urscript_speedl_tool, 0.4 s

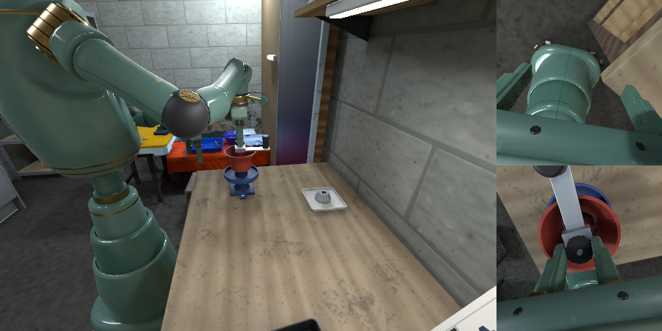R -35 276 711, 0 100 0, 7 0 -100, 30. L -251 418 907, 0 100 0, 56 0 -83, 110. Base. Camera 473, -1 46 89, 100 3 0

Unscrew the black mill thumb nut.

speedl(in_tool([0.002, 0.000, -0.001, 0.01, 0.00, -2.01]), a=5) # right
rq_move(220) # right
speedl(in_tool([0.000, 0.000, 0.000, 0.00, 0.00, 0.00]), a=5) # left
rq_move(0) # left
set_base([0.000, 0.000, 0.000])
